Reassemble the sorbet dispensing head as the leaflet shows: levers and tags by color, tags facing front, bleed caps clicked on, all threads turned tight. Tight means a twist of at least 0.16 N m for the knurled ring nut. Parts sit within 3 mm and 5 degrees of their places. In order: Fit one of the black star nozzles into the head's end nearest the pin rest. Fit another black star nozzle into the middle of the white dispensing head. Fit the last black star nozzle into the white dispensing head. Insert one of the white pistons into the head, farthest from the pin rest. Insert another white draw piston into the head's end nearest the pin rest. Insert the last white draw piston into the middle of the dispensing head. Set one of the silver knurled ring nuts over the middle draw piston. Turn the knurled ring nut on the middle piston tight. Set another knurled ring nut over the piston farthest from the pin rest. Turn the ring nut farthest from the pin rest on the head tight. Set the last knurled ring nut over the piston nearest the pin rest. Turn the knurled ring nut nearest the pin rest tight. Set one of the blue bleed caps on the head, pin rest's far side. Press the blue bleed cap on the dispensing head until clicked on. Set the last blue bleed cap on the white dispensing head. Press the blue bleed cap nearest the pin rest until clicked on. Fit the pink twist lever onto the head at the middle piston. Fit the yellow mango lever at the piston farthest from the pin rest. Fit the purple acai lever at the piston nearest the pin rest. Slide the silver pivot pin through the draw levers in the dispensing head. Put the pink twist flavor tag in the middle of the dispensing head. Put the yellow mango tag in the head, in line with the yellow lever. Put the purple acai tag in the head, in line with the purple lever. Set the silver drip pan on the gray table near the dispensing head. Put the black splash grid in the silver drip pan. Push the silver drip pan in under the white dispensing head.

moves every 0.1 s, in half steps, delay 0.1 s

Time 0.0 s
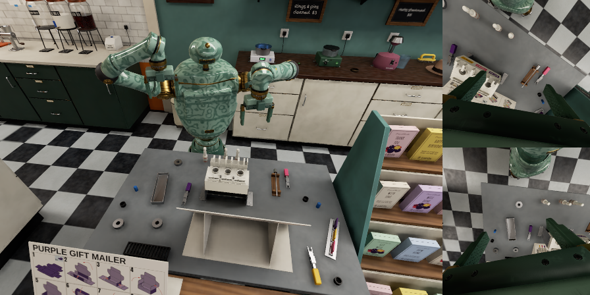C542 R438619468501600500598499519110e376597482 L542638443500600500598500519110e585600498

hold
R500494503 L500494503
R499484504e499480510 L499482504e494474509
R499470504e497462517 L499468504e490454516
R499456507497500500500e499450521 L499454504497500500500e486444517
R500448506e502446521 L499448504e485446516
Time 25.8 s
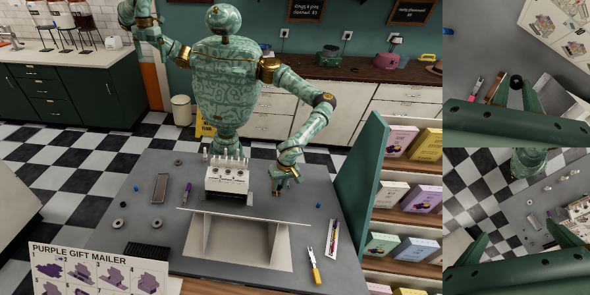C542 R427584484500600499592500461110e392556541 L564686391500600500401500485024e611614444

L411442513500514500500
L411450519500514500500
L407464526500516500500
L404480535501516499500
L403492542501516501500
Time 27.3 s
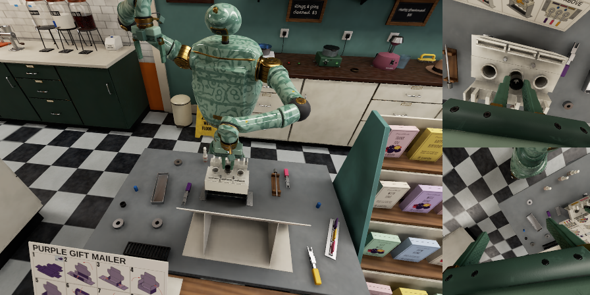C542 R427584484500600499592500461110e392556541 L511674408500600500401500515024e580613430

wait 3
L503506500
L504516501
L503522500
L501522501
L500512503
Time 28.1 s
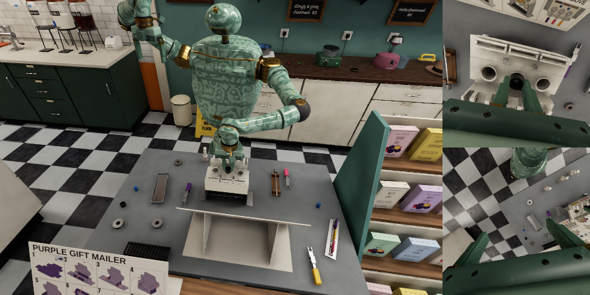C542 R427584484500600499592500461110e392556541 L512677408500600500401500515024e580614430

hold
L500500500
hold
L500500500500500500510
hold
hold
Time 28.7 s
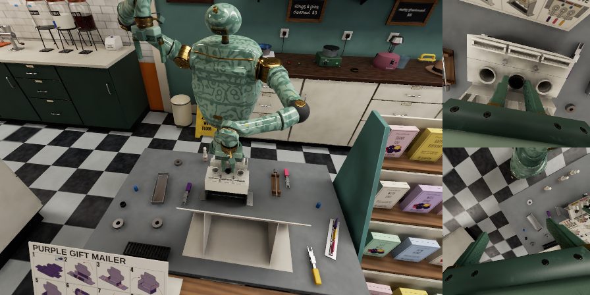C542 R427584484500600499592500461110e392556541 L512679408500600500401500515034e580615430

hold
L501492501
L501466501
L500438500
L500422500
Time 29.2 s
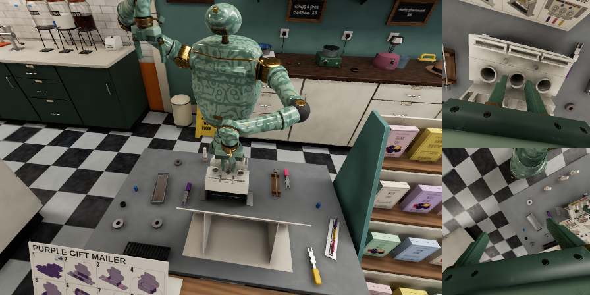C542 R427584484500600499592500461110e392556541 L512676408500600500401500515034e580614430

L501426501
L501454501
hold
hold
hold
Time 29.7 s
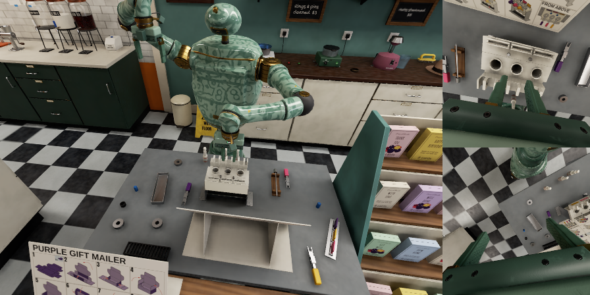C542 R427584484500600499592500461110e392556541 L512662408500600500401500515034e581606429

hold
hold
B500499502
B499498508
B497495517
B496492527
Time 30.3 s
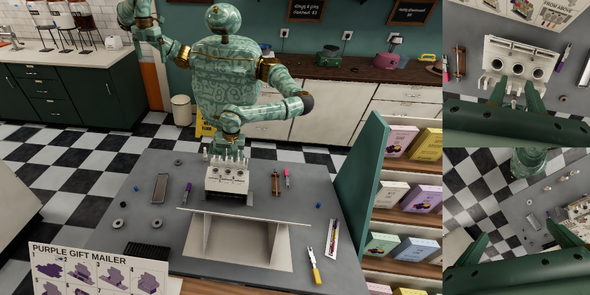C542 R428584483500600499593500463110e391556540 L513663408500600500401500513034e581606430

B495489537
B494487545
B492485553
B491483559
B491481566
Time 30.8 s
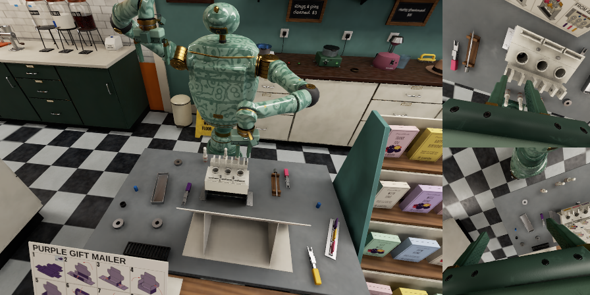C542 R433584476500600499598500478110e388556527 L530663416500600500400500497034e592606446

B491479571
B490478576
B489477579
B489476582
B489476582
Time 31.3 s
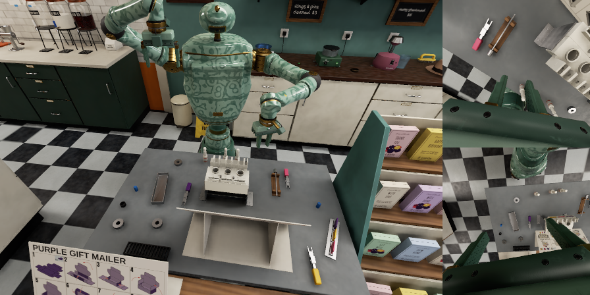C542 R445584465500600500600500506110e388556503 L554663434500600500405500470034e606606479

B489476582
B490476581
B490477579
B490478576
B490479571
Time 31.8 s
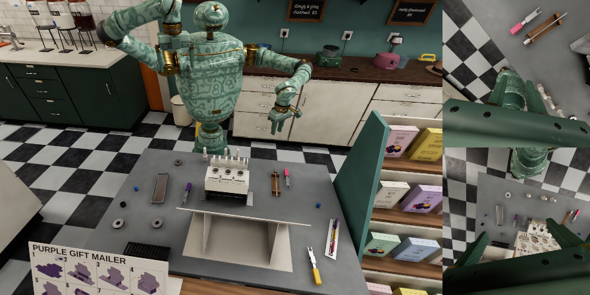C542 R461584457501600500594500535110e395556476 L574663460500600500418500443034e610606519

B491481566
B492483559
B493485552
B494487544
B495489536
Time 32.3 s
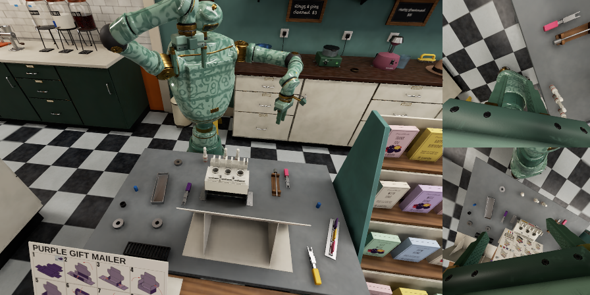C542 R473584455501600500583500555110e406556458 L584663483500600500433500426034e605606550

B496492527
B497495518
hold
hold
hold
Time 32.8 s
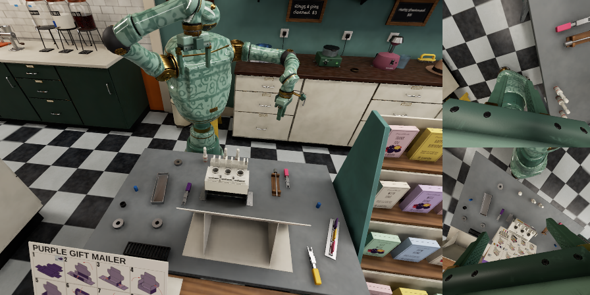C542 R477584455501600500579500561110e411556452 L585663491500600500438500421034e601606561

hold
hold
R489514494500506500500
R476530485500514500500
R459550471500524500500
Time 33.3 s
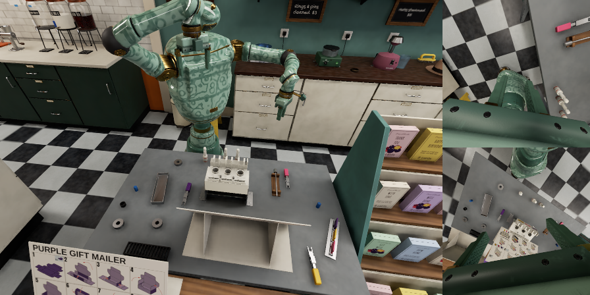C542 R476586454501600500581500559110e410557451 L585663491500600500438500421034e601606561

R446566461500530500496
R440576458500534500500
R440576455500536500497
R440576455499536501500
R439578457499536501493
